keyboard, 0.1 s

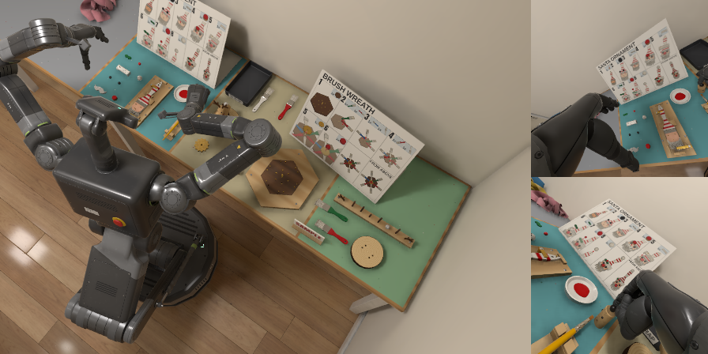R -266 1355 882, 4 90 44, 7 -44 89, 0, tips 21 44 80, 17 50 125, 6 44 75, -10 40 67, -22 39 60. L -564 1098 888, 0 100 0, -34 0 -94, 96, tips 15 12 123, 21 -106 124, 4 -106 125, -13 -107 122, -28 -104 102. Base. Camera 1419, 0 93 38, 100 0 0

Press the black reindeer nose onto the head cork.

R> f1 w1 L> w1
